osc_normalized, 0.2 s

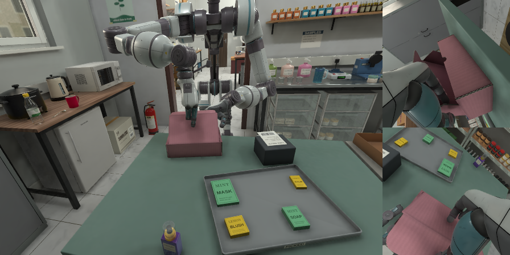R 654 -103 158, -39 -3 -92, 92 7 -39, 49, tips 21 11 154, 21 106 154, 9 54 93. L 640 1 104, 98 14 -15, -15 98 -8, 11, tips 22 -34 152, 24 -77 154, 9 -55 84. Base. Camera 1409 -10 479, -89 -12 -45, -10 99 -7

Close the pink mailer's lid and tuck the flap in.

[0.000, 0.000, 0.000, 0.000, 0.000, 0.000, 0.18, 0.000, 0.000, 0.000, 0.000, -0.003, 0.006, 0.000, 0.000, 0.000, 0.000, 0.000, 0.000, 0.000, 0.000, 0.000, 0.74, -0.003, -0.007, 0.002, 0.001, -0.005, 0.006, 0.000, 0.004, 0.043, 0.000, 0.000, 0.000]
